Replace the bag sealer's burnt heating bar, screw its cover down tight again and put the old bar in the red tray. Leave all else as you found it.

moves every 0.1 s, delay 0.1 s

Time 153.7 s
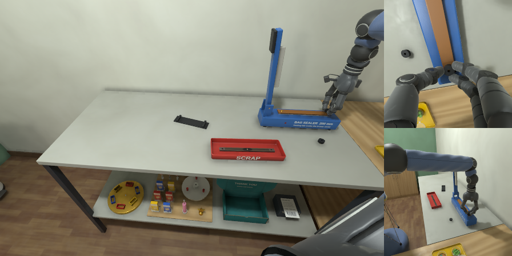C541 R664622424500600499536501593012t500480676i515517678m485513678e669513318

R498495500501505501500t500503499i500498499m500498499e497496503
R498495500501500501500t500499500i500501500m500501500e495492504
R498495500501492500500t500498500i500502500m500502500e494490504
R499495499501475500500t500497500i500503500m500503500e492486505
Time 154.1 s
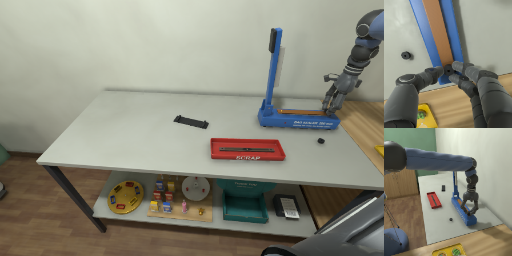C541 R663622425500600500539500592014t500479677i515518678m485514678e668510318

R500497498500458500500t500497500i500505500m500504500
R500498499500451500500t500493500i500507500m500512500
R500498499501450500500t500496500m500514500
R501498499501449500500m500510500
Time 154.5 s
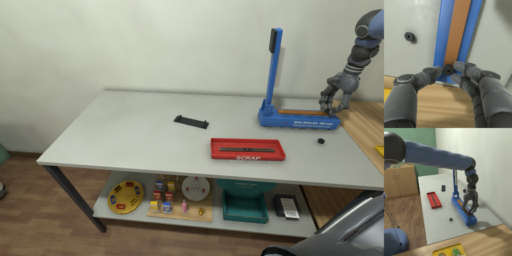C541 R664622425500600500487500599024t500474677i515523678m485519678e664502319

R501498499500448499500m500503500e484480510
R500498499500447500500m500499500
R500498500500447500500e481480512
R500498500501449500500
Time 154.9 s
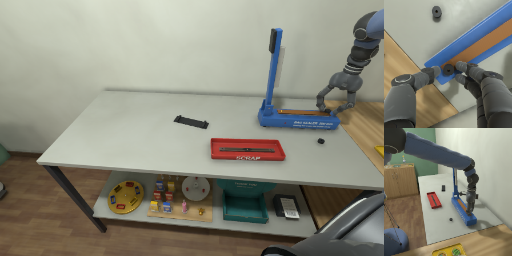C541 R664622425500600499428500569032t500472677i515526678m485528678e658492321

R500498499501453500500
R499498499501456500500
R500497500500453500500e486491511
R499497500500449500500
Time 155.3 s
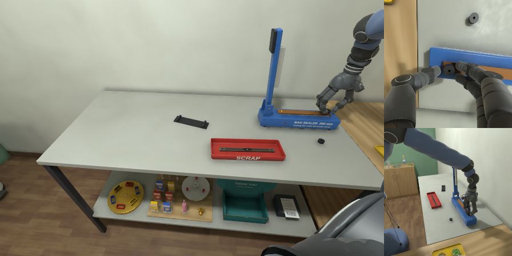C541 R664622425500600500400500495032t500472677i515526678m485527678e651484324

R499498500501446500500
R498498500501445500500
R499498499501445499500e473486517
R498498499501444500500
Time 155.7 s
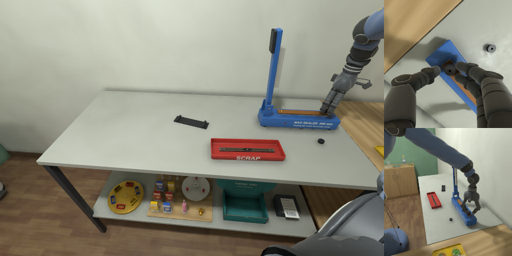C541 R664622426500600499434499425032t500472677i515526678m485527678e642476329

R498498499500444500500
R499498499500445500500
R499498498501445500500
R498498498501445500500t500503500i500498500m500498500
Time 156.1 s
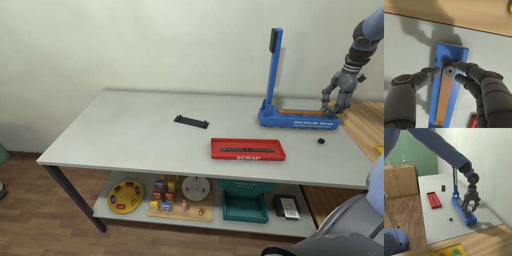C541 R664622426500600499511499401032t500472677i515526678m485527678e629469335

R498498497501445500500t500505500i500495500m500495500
R498498498500445500500t500505500
R499499498500445500500t500505500i500495500m500495500
R499499498500446500500t500505500i500495500m500495500
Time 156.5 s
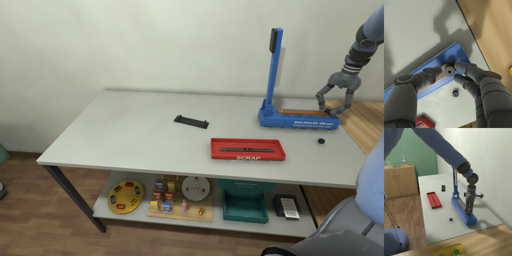C541 R663622426501600500581499441024t500476677i515523678m485523678e617465341

R500499498501463500500t500505500i500495500m500499500
R500498499501485500500t500505500i500495500m500501500
Rt500501500i500495500
Rt500502500i500499500m500499500
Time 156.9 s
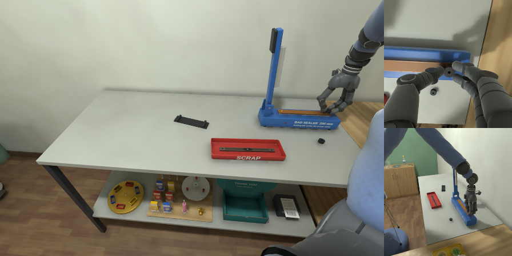C541 R663622425501600500600499491016t500481677i515518678m485521678e610464346

R499498499500502501500t500506498i500498499m500495499
R499498499500519501500e511507500
R500499499500540500500t500507497i500496498m500494498
R501498499500552500500t500507497i500495498m500493498
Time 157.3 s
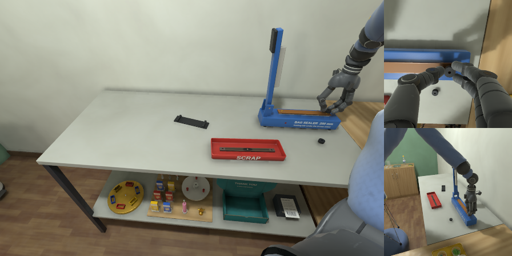C541 R663622425500600500598500480015t500482677i515517678m485522678e611464345

R501498499500555500500t500508497i500494498m500492498
R501498498500555500500m500491497
R500498499500555500500t500510496i500493498
R500498499500555500500
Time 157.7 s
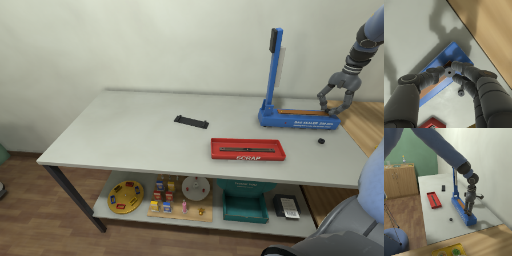C541 R664622426500600500554500416014t500482677i515516678m485520678e623466338

R500498499500554500500
R500498499500554500500i500493497
R500497498500555500500
R499498499500555500500
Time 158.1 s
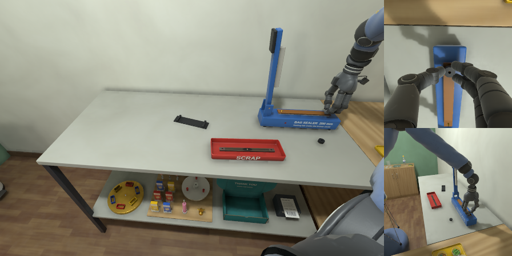C541 R664622426500600500476500403013t500482676i515516678m485520678e636472331

R499498499500554500500e523523496
R499497499500555500500
R499497499500555500500
R499498499500555501500
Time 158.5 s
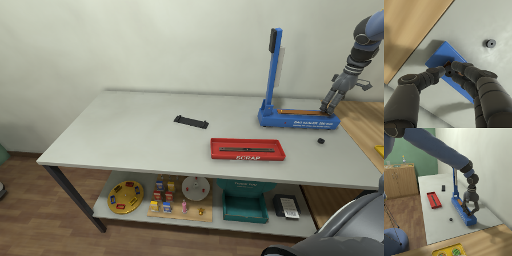C541 R665622425500600500413500452013t500483676i515516678m485520678e647480326

R499497499500554501500
R499497499500554500500e517526499
R499497500500553500500
R499497500500552500500
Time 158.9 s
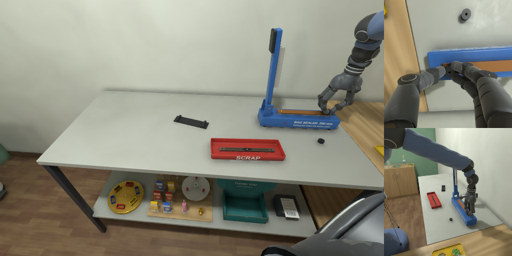C540 R664622425500600500405500530013t500482676i515516678m485519678e657490321

R499498500500552500500
R500498500500552500500e513526501
R500497500500552500500
R500497500500542500500t500505498i500497499m500497499
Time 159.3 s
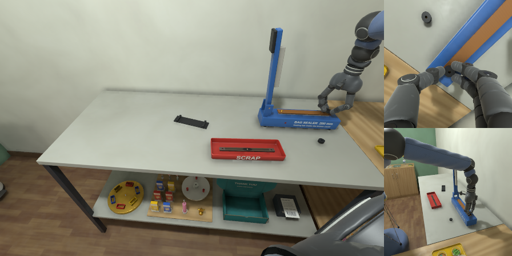C541 R664622424500600500445500584013t500482676i515516677m485519677e664500319

R501497500500523500500t500501500i500501500m500501500
Rt500499500i500502500m500502500
R501496500500499499500t500498500i500503500m500503500
R501497500501485499500t500497499i500503500m500504500
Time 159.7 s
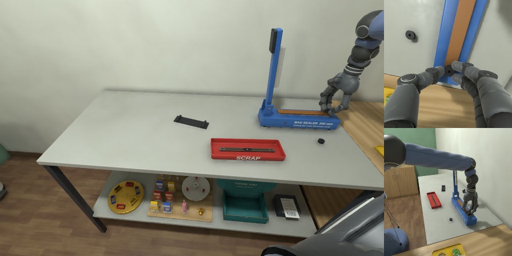C541 R664622424499600500492500600015t500481677i515518678m485520678e667505318

R501498499501465500500t500492499i500508500m500507500
R501498499500452500500t500492499m500505500e486481509
R501497499500448499500t500494500m500503500
R500497500501448499500t500498500
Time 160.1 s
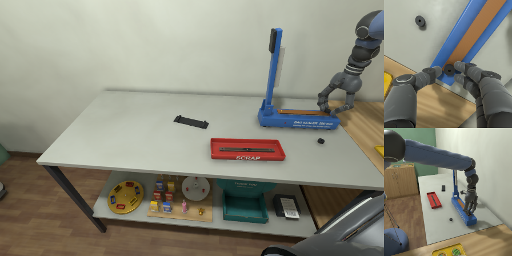C541 R664622425499600500459500591026t500475676i515523678m485525678e663500319

R500498500501448500500
R500498500500448500500e481481513
R500498499500447500500
R499498500500446500500
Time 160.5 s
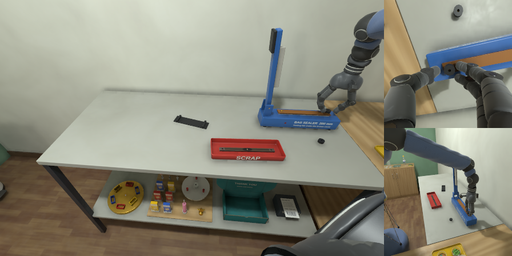C541 R665622425500600499404500526032t500471676i515526678m485526678e656489322

R499498499501445500500
R499498500501445500500e477483514
R499497500501446500500
R498497500500446500500
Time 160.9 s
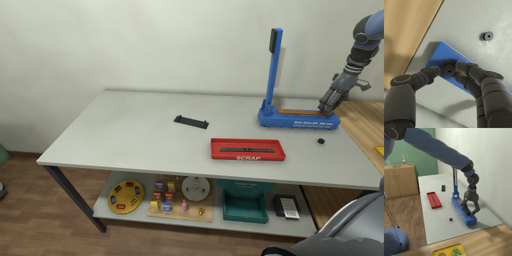C541 R664622426500600499415500448032t500471676i515526678m485526678e646480327

R498498499501445500500
R499499498501445500500
R499498498501446500500
R498497499500446500500
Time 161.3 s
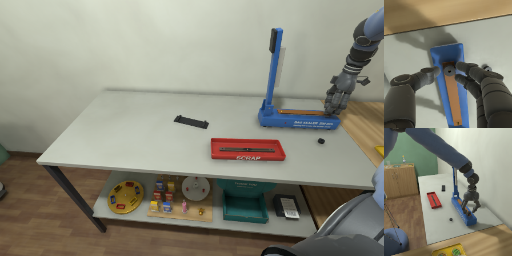C541 R664622426500600499470499405032t500471676i515526678m485526678e635472332

R498498499500445500500e471493520
R498498498501445500500t500504500i500495500m500496500
R499498497501446500500
R499499497501446500500t500504500
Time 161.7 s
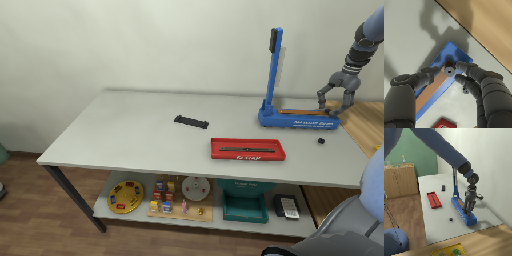C541 R664622426500600499549499413032t500471676i515526678m485526678e622466338

R499499498500445500500t500504500i500495500m500496500
R499499498500452500500t500504500i500496500m500496500
R499498499500473500500t500504500i500495500m500496500
R500498498501492500500t500504500i500495500m500496500
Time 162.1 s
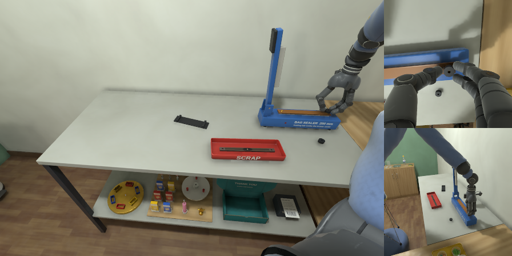C541 R663622425500600500599500483020t500477676i515519678m485521678e611464345

Rt500504500i500495500m500500501
Rt500499500i500495500m500501500
R499499499500507500500t500503499i500498499m500498499
R499499500500527500500t500507497i500496498m500495498
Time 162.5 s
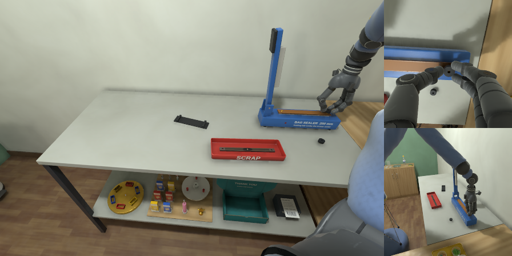C541 R664622425500600501600500490015t500480677i515516678m485519678e610464345

R500498500500546501500t500506498i500497498
R501498499500554501500t500506498i500496498
R501498499500555500500t500507498i500495498m500494499
R500498499500555500500t500508497i500494498m500494498
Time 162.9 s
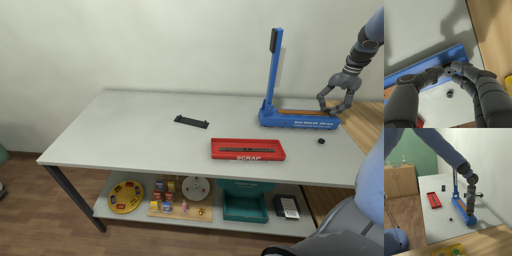C541 R664622425500600500578500438014t500480676i515515678m485518678e620465340

R500498500500554500500t500509497m500493498e527515492
R500498499500554500500i500493497
R500498499500555500500t500510497
R500498499500555500500i500492497
